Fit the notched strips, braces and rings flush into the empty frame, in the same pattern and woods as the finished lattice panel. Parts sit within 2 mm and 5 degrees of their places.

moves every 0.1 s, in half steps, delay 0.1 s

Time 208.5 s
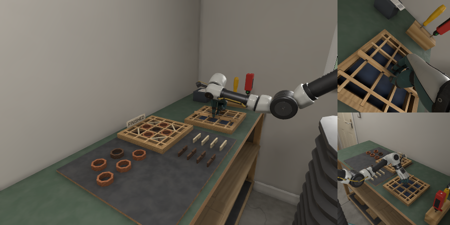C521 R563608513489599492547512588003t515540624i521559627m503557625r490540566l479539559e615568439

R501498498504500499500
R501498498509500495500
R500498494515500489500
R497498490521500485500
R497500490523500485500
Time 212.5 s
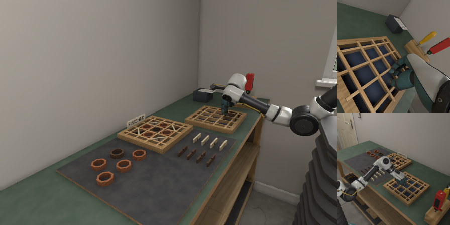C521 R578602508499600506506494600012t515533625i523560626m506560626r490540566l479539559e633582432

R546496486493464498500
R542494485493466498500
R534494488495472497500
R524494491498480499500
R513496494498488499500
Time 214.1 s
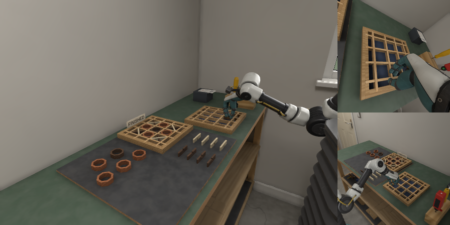C521 R576601492500600500461500592012t515533625i523560626m506560626r490540566l479539559e652585435

B476510569
B475510573
B474511576
B474511576
B475511574
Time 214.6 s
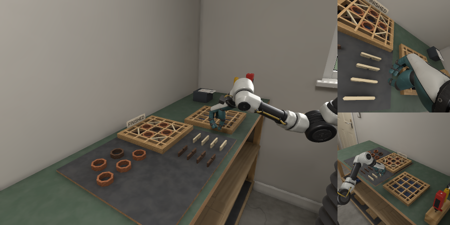C521 R553602458500600500438500578012t515533625i523560626m506560626r490540566l479539559e641585424

B476510570
B478510565
B481509558
B484507548
B487505538
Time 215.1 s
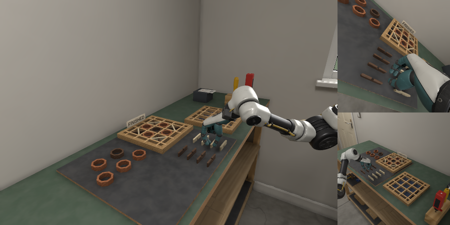C521 R540601422500600500420500560012t515533625i523560626m506560626r490540566l479539559e634585411

B491504526
B495503515
hold
hold
hold
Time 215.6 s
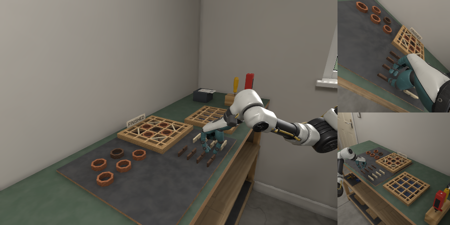C521 R539601412500600500416500555012t515533625i523560626m506560626r490540566l479539559e633585406

hold
hold
R506508498
R506522500
R507532502500502500500
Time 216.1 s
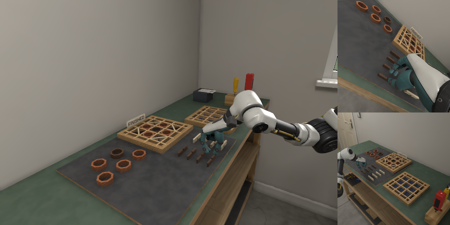C521 R539603412500600500416500555012t515533625i523560626m506560626r490540566l479539559e633585406

R505532503
R504528501
R502518499
R502508499
hold
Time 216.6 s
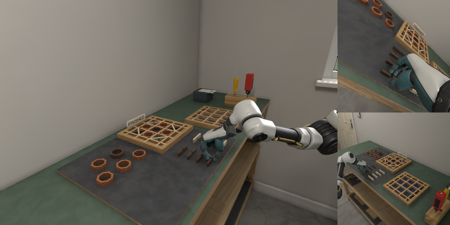C521 R539611413500600500417500555012t515533625i523560626m506560626r490540566l479539559e636587406

R501498498
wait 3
Rt501510499i498497500m499495499
Ri498493498
Ri498493498m499495499
Rt501507498i499493497m499495498
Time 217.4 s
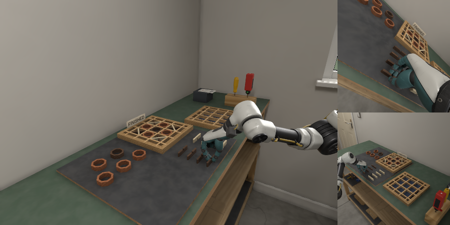C521 R539611413500600500417500555003t515539624i522558625m506557625r490540566l479539559e637587406

Rt501509497i499493497m499494498
Ri499493497m499494497
Rt501511496i499493497m499494497
Rt501513495m500493497
Rt501515494i500493497
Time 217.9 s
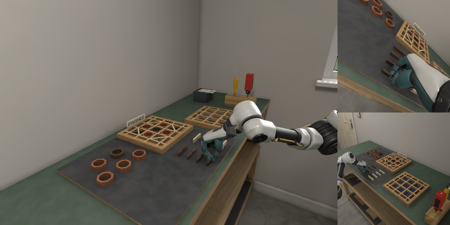C521 R539611413500600500417500555001t515539625i521556624m504555624r490540566l479539559e637587406

hold
hold
R502482499
R502466506500502500500
R503454522499506502500
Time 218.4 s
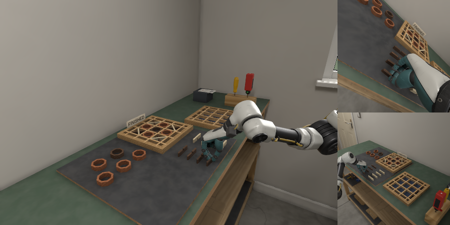C521 R540610413500600500417500555001t515539624i521556624m503554625r490540566l479539559e636587406

R503452543497510503500
R504462568494516502500
R505474584494520502500
R506488588495520504500
R505494580497518505500
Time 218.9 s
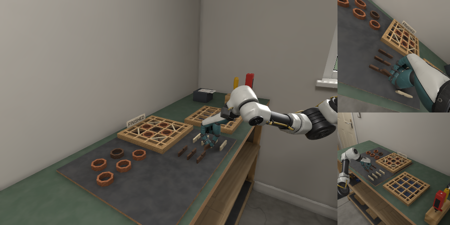C521 R540601427498600497423501564001t515539624i521556624m503554625r490540566l479539559e635579422

R505496565497516503500
R504496547497512503500
R501496525499506502500
hold
hold
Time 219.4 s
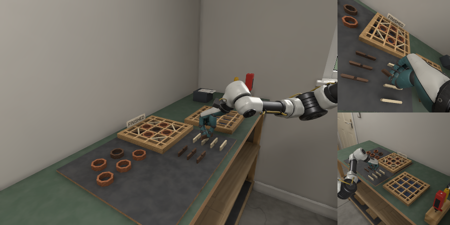C521 R540600442495600494432501573001t515539624i521556624m503554625r490540566l479539559e639569437

R501496498
hold
B499498498
B495494492
B489488484
B483482477
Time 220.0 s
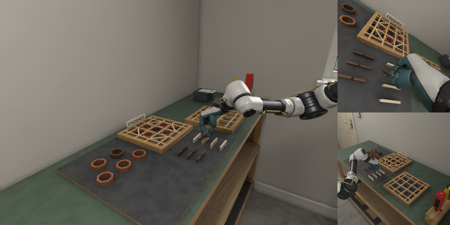C521 R541600444495600495433501574001t515539624i521556624m503554625r490540566l479539559e640569439

B479477471
B476474467
B474472465
B475474467
B478476469
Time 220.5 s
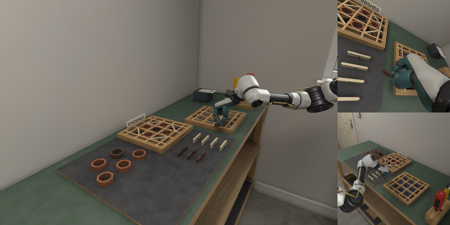C521 R564601474494600495441501581001t515539624i521556624m503554625r490540566l479539559e661569457

B482480474
B486485480
B491491488
hold
hold
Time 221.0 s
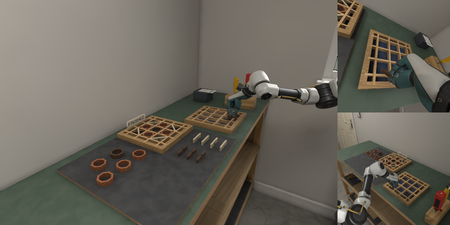C521 R583600495493600495449501586001t515539624i521556624m503554625r490540566l479539559e678569469

hold
hold
hold
hold
hold
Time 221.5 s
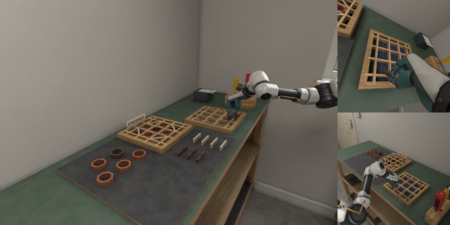C521 R583600494494600495449501586001t515539624i521556624m503554625r490540566l479539559e678569469

hold
hold
R504496513500504500500
R509498535499508502500
R512498555497510503500
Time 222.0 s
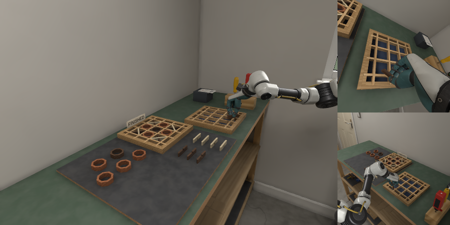C521 R583600495494600495449501586001t515539624i521556624m503554625r490540566l479539559e679568469

R516496566497512505500
R519496576497516505500
R520496580497518505500
R517502570497516505500
R513506557497512503500
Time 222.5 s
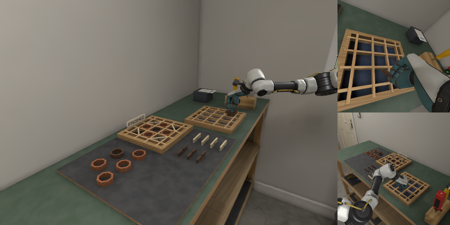C521 R587601514489599493461502592001t515539624i521556624m503554625r490540566l479539559e682556479

R509514537499508502500
R506516519
R504512505
hold
hold
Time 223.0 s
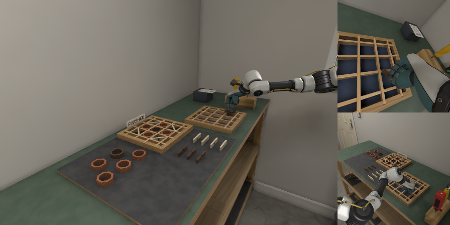C521 R588604523487599493466502594001t515539624i521556624m503554625r490540566l479539559e682555480

hold
hold
hold
R499496496
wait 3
R502502499
R502508501500498500500
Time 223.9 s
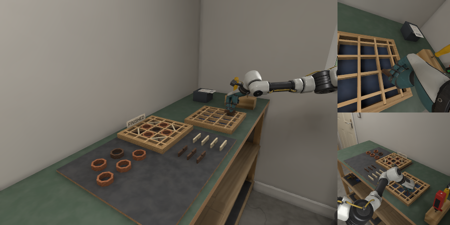C521 R588604523487599493466502594001t515539624i521556624m503554625r490540566l479539559e682556480

R504510499
R504506499
R506502500499500498500
R506500500500500494500
R502500499502500487500
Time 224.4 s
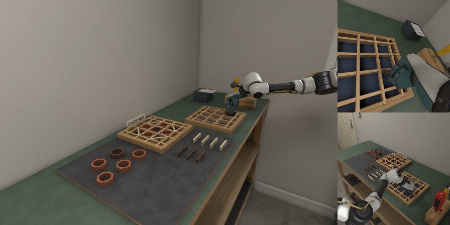C521 R589607523487599492465503594001t515539624i521556624m503554625r490540566l479539559e682557479

R498500499504500480500
R496500495503500482500
R498500492503500489500
R499502496
R499502498
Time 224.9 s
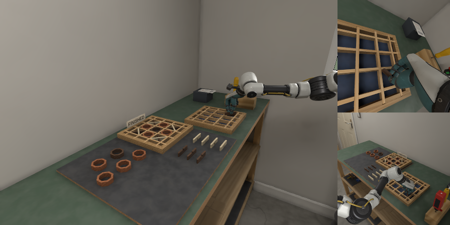C521 R589608523500600495466505594001t516539624i521556624m503554625r490540566l479539559e675562474

R499504498
R499504498
R499504498
R501504498
hold
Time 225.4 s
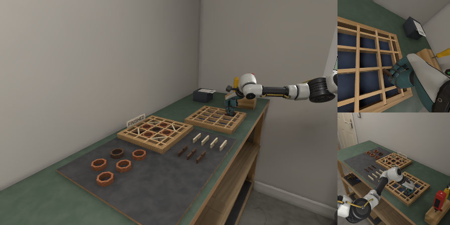C521 R589610523501600495466505594001t516539624i521556624m503554625r490540566l479539559e673563473

hold
hold
Rt499503499i500496499m501499499
Rt500501500i500499500m500499500
Rt500499500i500501500m500501500
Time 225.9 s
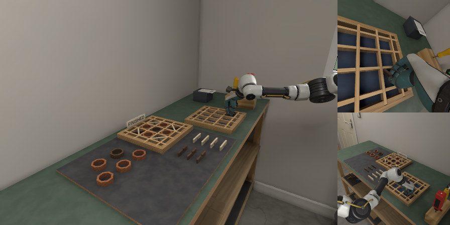C521 R589611523501600495466505594001t516539624i521556624m504554625r490540566l479539559e674564472

Rt500498500i500503500m499503500
hold
hold
Rt500497500m501502500
R501494498i501500501m502502501
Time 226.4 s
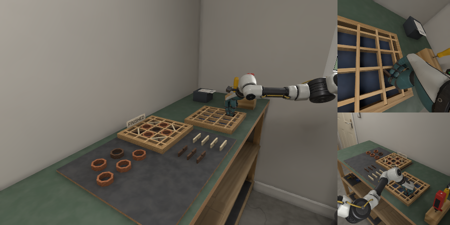C521 R589611523501600495466505594007t516536625i521559624m503557625r490540566l479539559e674564472

R499490498i502500501m502502501
R499484498
R498472494500498500500i501501500m501501500
R495462485
R483462463500494500500m501501500
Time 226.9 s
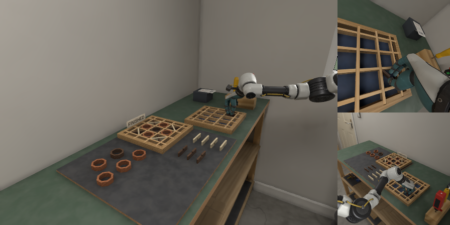C521 R588608523501600495466505594011t516533625i523560625m505560626r490540566l479539559e674563473

R464468438500490500500t499500500
R452482416502486499500
R443490402502482499500
R442496398502482499500
R442496398500482500500
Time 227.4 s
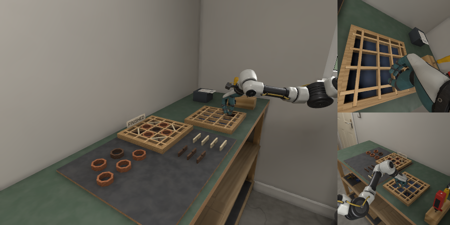C521 R579602506501600496456504590012t515533625i523561625m506561626r490540566l479539559e667569466

R443498400500484500500
R443498400501482502500
R445498400502482501500
R445496400502484501500
R444496398501484502500
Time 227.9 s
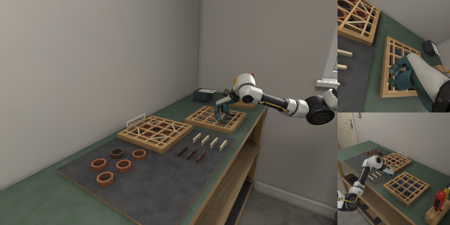C521 R565602480501600497442503582012t515533625i523561625m506561626r490540566l479539559e653578444

R445496400501482502500
R445496400500482500500
R445494402502482499500
R443494400502482501500
R443494400501482502500
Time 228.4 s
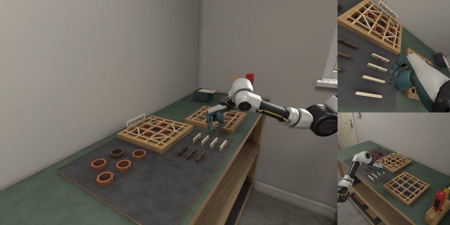C521 R550602453502600499430502572012t515533625i523561625m506561626r490540566l479539559e641578421

R445492400501484502500
R447492401501484502500
R452492410501484502500
R458494423501486502500
R469500445501490502500
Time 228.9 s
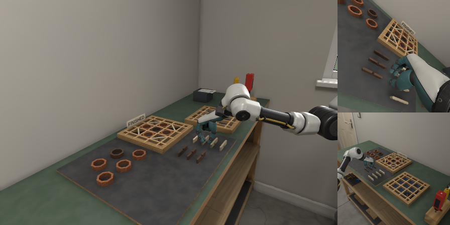C521 R536601428501600500420501560012t515533625i523561625m506561626r490540566l479539559e632571404

R480504462501494502500
R492502481
R500500492
hold
hold
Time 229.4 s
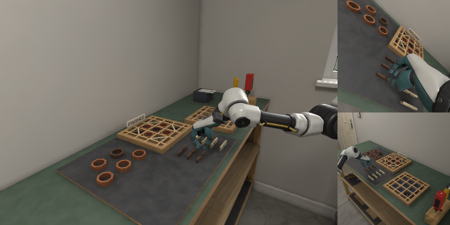C521 R531602419500600500417500556012t515533625i523561625m506561626r490540566l479539559e630568399

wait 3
R504496499
hold
hold
R502496499
hold
hold
R501508498
R501522496
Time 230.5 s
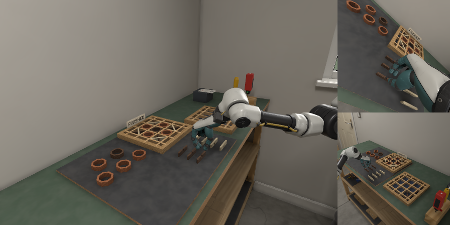C521 R531602419500600500417500556012t515533625i523561625m506561626r490540566l479539559e630569399

R501532496
R499530496500498500500
R501526498
R502516499
R502506499
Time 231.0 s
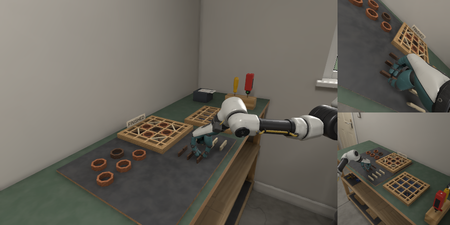C521 R531610419500600500417500555012t515533625i523561625m506561626r490540566l479539559e631569399

hold
hold
hold
Rt501509499i498494498m499495499
hold
Rt501508499i498494498m499495499
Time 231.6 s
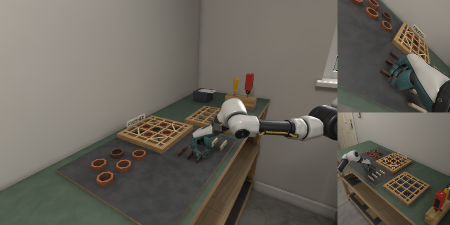C521 R531611419500600500417500555005t515538624i522557624m506558625r490540566l479539559e631569399

Rt501508498i499495499m499495499
Rt502512496m499495498
Rt502514495i499494498m499494498
Rt501515495i499493497m499493497
Rt501515494m500493496
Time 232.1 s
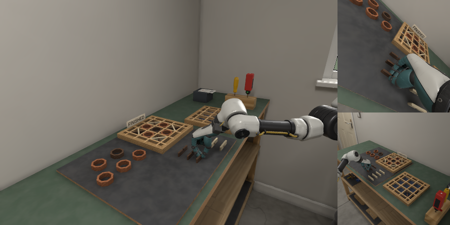C521 R531611419500600500417500555001t516540624i521557625m504556625r490540566l479539559e631569399

Rt501516494
hold
hold
R504480501
R506462506500498500500
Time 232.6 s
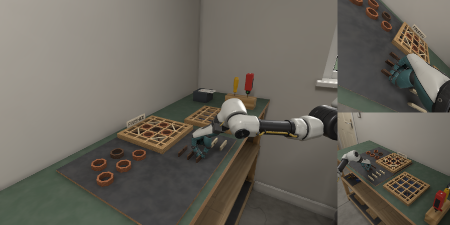C521 R531611419500600500417500555001t515540624i521557624m503555625r490540566l479539559e631569399

R516450524498492501500
R528448546498484501500
R543464573496476501500
R552482589494470502500
R556494596494468502500
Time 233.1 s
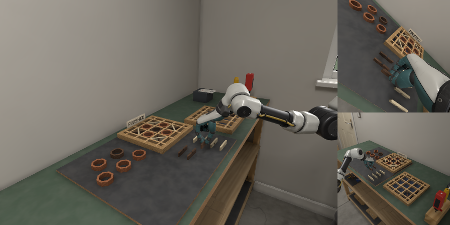C521 R537601431500600498410501544001t515540624i521557624m503555625r490540566l479539559e634573407

R556496594494468502500
R554496595494468502500
R553496593494468502500
R555494592494468500500
R556494594494468500500
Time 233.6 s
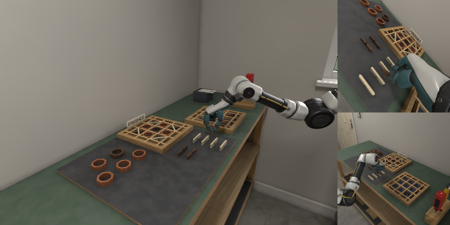C521 R550601457500600493401501515001t515540624i521557624m503555625r490540566l479539559e647577438

R556496594494468500500
R556498596494468500500
R553496593494468500500
R553496593494468500500
R548498582494472500500
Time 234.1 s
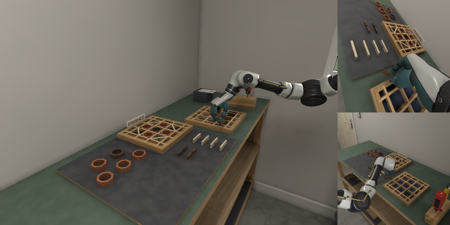C521 R564601483503599488401502486001t515540624i521557624m503555625r490540566l479539559e661565467

R540504569496476499500
R528514544498484499500
R517520522498492499500
R507514508500496500500
hold
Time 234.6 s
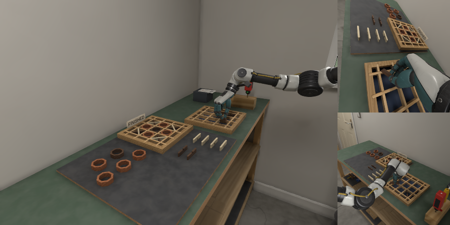C521 R571604497506599486404501471001t515540624i521557624m503555624r490540566l479539559e661556474

hold
hold
hold
R503500497499500502500
R506506498497500505500
R504508501
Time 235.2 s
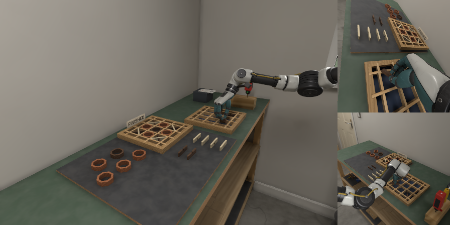C521 R571605497505599485405500470001t515540624i521557624m503555625r490540566l479539559e661556474

R502506501501500502500
R501502502502500501500
R501500504506500500500
R502498499515500502500
R502498493522500504500
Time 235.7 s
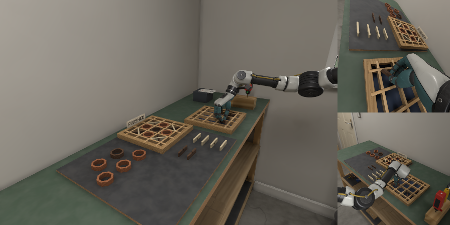C521 R571607498503599488405500470001t516540624i521557624m503555624r490540566l479539559e662556474

R504500493518500505500
R505500494509500503500
R503500497504500501500
R501502496
R501504496
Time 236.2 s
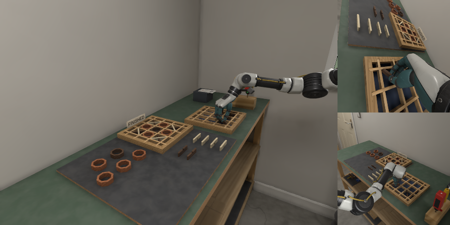C521 R572608498501600499405500470001t516540624i521557624m503555624r490540566l479539559e667558475

R501506496
R501506498
R501504498
hold
hold
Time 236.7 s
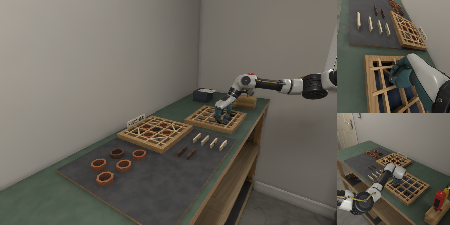C521 R572610497501600499405501470001t516540624i521557624m503555624r490540566l479539559e666559474

hold
R501498498t499502500i500496499m500498500
Rt499500500i500499500m500499500
Rt500498500i500502500m500502500
Rt500498499i500504500m500503499
hold
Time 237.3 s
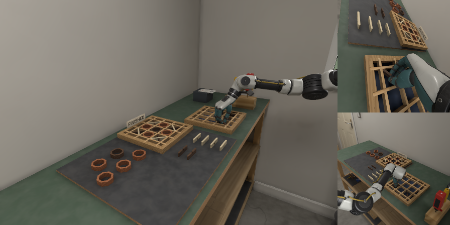C521 R572611497501600499405501470005t515538625i521558625m503557625r490540566l479539559e666560473

Ri500501500m500501500
R503494497t500497500i501499500m501501500
Ri502499501m502501501
R501490498t500497501m502502501
R501484498t500498500i502500500
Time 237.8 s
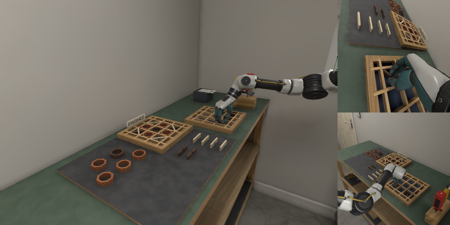C521 R572610497501600499405500470010t515534624i522560625m505559625r490540566l479539559e667560474

R498472494t500499500i501501500m501501500
R495464489500504500500
R481460470500510500500
R468466449500518500500
R453480427500524500500
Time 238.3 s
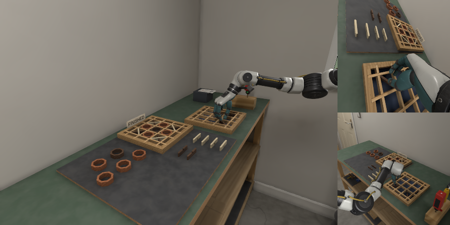C521 R569603493501600499403501475012t515533624i524561625m506560625r490540566l479539559e667559474

R440490414500530500500
R437496408500532500500
R437496410502532499500
R440496412502532499500
R440496412502530501500
